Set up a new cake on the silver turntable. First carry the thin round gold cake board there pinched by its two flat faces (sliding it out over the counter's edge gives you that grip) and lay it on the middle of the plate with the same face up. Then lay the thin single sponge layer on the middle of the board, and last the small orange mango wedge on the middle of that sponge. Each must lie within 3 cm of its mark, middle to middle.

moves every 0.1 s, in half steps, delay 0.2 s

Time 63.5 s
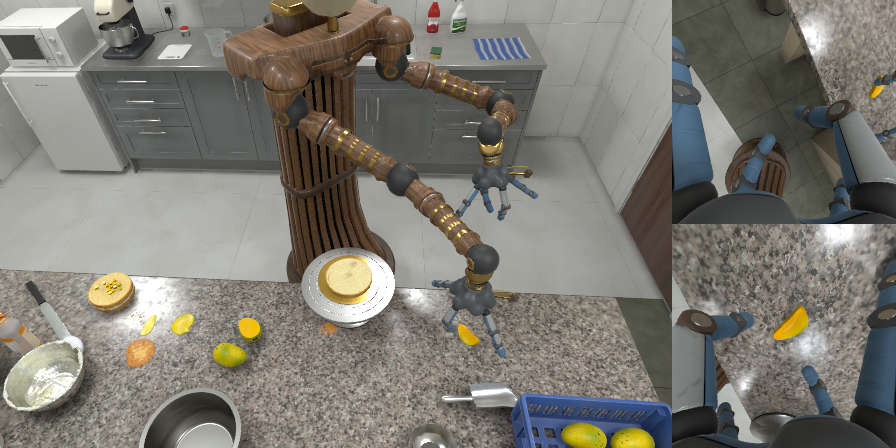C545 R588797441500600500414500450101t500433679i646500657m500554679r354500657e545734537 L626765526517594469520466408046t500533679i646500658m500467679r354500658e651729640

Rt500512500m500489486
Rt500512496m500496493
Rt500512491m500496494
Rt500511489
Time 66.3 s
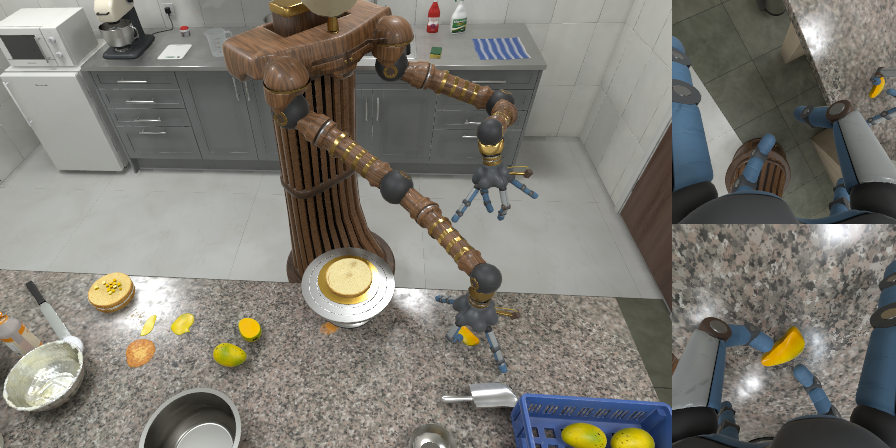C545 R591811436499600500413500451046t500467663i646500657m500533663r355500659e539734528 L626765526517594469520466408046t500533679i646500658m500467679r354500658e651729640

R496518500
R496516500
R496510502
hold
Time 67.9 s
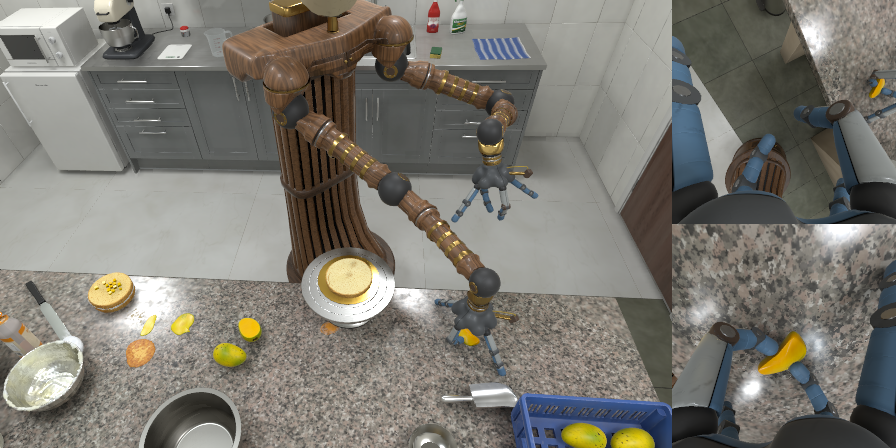C545 R591815436499600500413499451029t500476664i646500657m500525664r355500659e538735526 L626765526517594469520466408046t500533679i646500658m500467679r354500658e651729640

Rt500504497i493500506r507500505
Ri492500506r507500506
Ri492500506r504500503
Ri492500506r504500503
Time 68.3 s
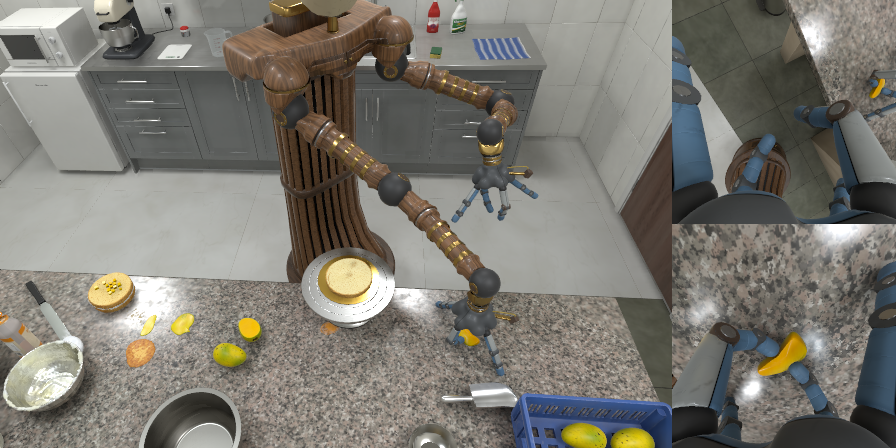C545 R591816436499600500413499451027t500477662i641500662m500524663r363500665e538735526 L626765526517594470520466408046t500533679i646500658m500467679r354500658e651729640

Ri492500506
Ri492500506
Ri492500506r503500502
R496502502
R496500502i492500505
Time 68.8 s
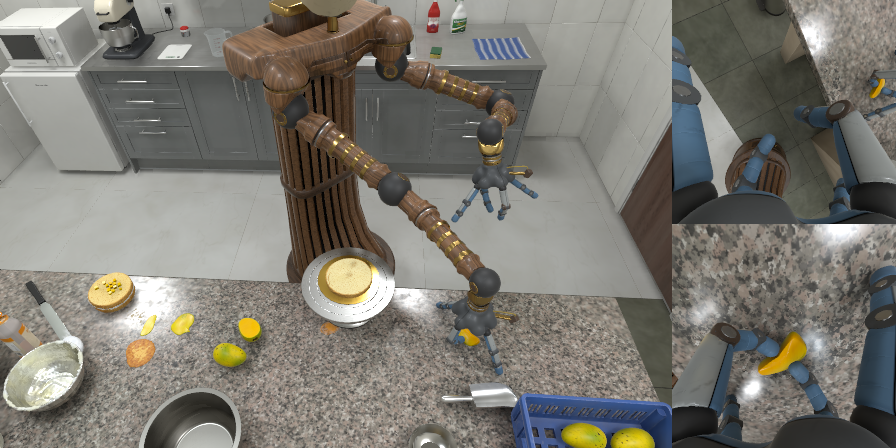C545 R591815436499600500413499451026t500478663i637500665m500523663r365500667e538735526 L626765526517594469520466408046t500533679i646500658m500467679r354500658e651729640

R494494504i494500504
R494488504i494500504e502488496
R496480502i493500504e500482492
R498470502e499482490
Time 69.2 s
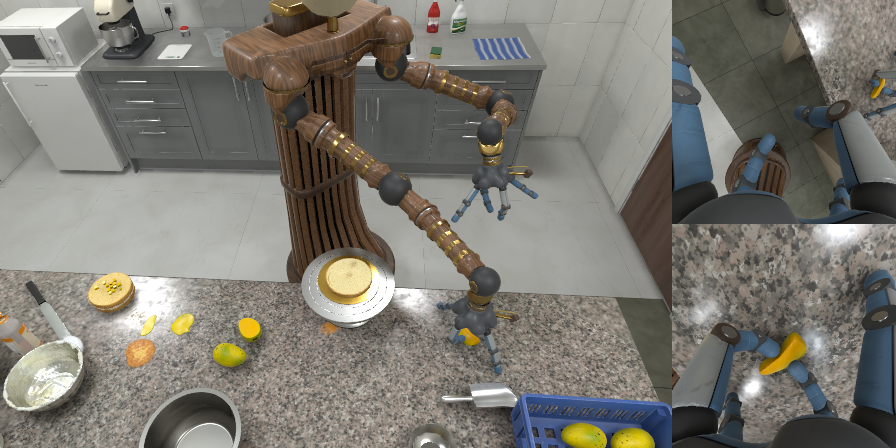C545 R591814436499600500413500451023t500478662i632500668m500521662r369500670e538735526 L626765526517594470520466408046t500533679i646500658m500467679r354500658e651729640

R496470502i495500503e498484492
R496478504i495500503
R496486502
hold
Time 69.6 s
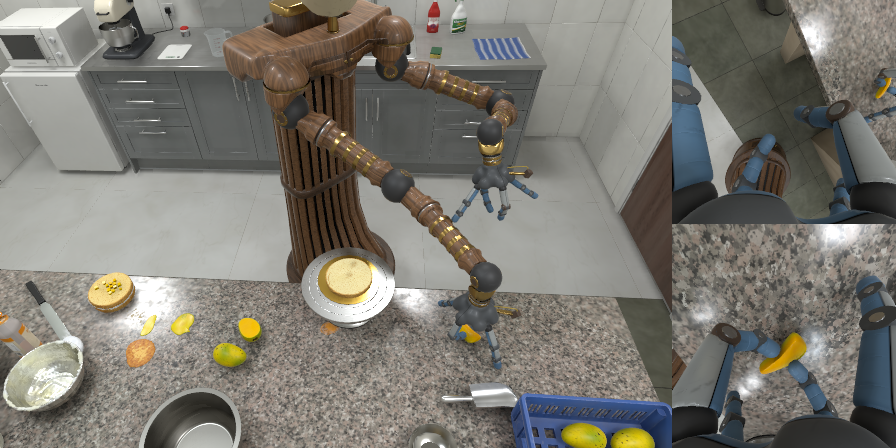C545 R591810436499600500413500451023t500479662i626500672m500521662r371500671e540733528 L626765526517594470520466408046t500533679i646500658m500467679r354500658e651729640

R494496500i499500500
hold
Ri499500500
hold
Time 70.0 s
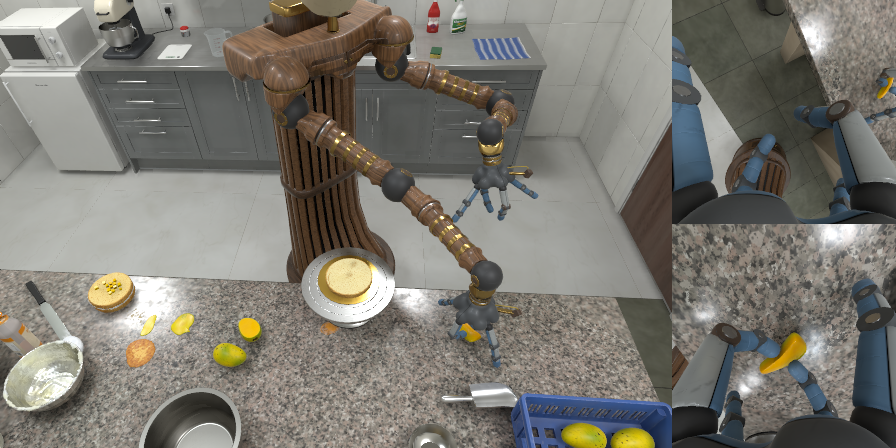C545 R591808436499600500413500451023t500479662i621500675m500521662r372500671e541732528 L626765526517594470520466408046t500533679i646500658m500467679r354500658e651729640

R492492504
R484482507
R473466514500502500500
R459450519500504500500
R451438519500504500500
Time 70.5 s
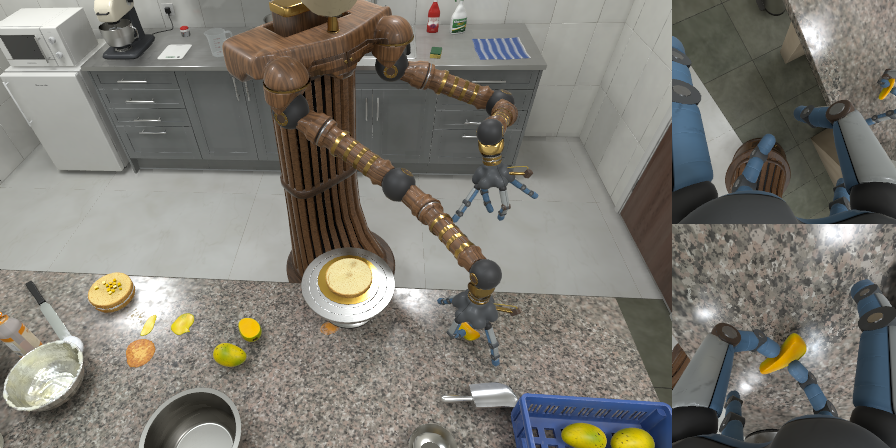C545 R589806437499600500413500451023t500479662i621500675m500521662r372500671e542733530 L626765526517594470520466408046t500533679i646500658m500467679r354500658e651729640

R447432521500504500500
R441432524500504502500e515496523
R437436524502504502500
R437440524502504502500e513488519
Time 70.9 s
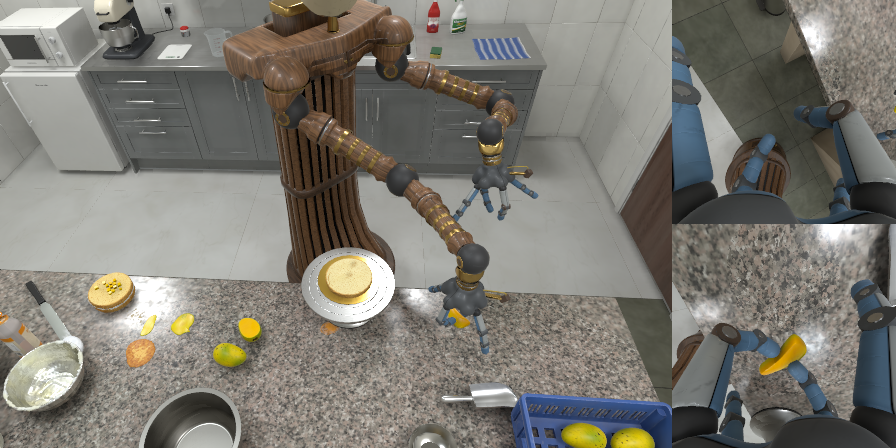C545 R580794441501600499412500453023t500479662i621500675m500521662r372500671e546736540 L626765526517594470520466408046t500533679i646500658m500467679r354500658e651729640

R433446524502506502500e524468525
R432448528502506502500e534444530
R430450528502504504500e534432528
R428452530502504504500e532424526
